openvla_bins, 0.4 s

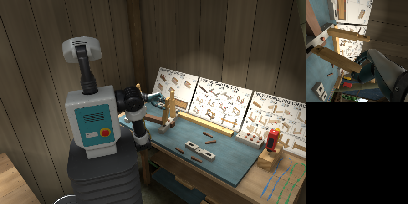R 82 30 1486, 80 58 -17, 53 -54 65, 26, tips 15 26 124, 23 67 125, 6 66 125, -10 43 56, -22 42 51. Base. Camera 960, -7 -88 -47

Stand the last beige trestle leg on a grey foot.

127 132 132 125 126 126 28 128 128 128 128 128 128 128 128 128 128 128 128 128 128 128 128 128 128
